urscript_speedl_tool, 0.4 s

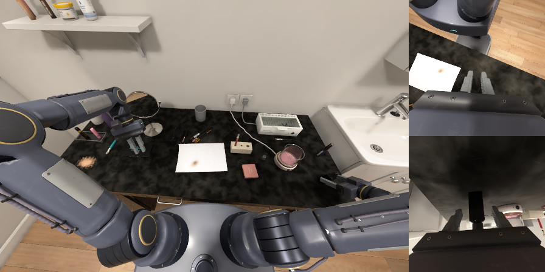R 620 660 251, -20 67 71, -96 0 -26, 69. L -277 496 312, 25 86 -44, -95 13 -28, 18. Head 0 52. Camera 710, 0 79 62, 100 0 0

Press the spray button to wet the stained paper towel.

speedl(in_tool([-0.016, 0.001, -0.009, -0.01, 1.01, 0.01]), a=5) # right
rq_move(96) # right
speedl(in_tool([0.000, 0.001, 0.000, 0.00, 0.00, 0.00]), a=5) # left
rq_move(212) # left
set_head([0.00, 0.00])
